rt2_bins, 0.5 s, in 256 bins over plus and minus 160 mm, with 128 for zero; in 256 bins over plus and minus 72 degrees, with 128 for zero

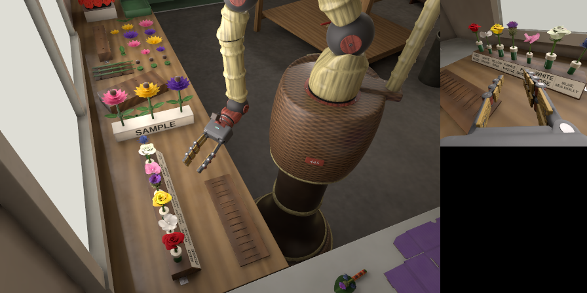R 295 -404 932, 88 -32 -35, -34 -94 0, 50. Base. Camera 936 -107 1772, -65 -21 -73, -30 95 0

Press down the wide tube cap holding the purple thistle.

0 122 130 128 130 133 129 159 128 128 128
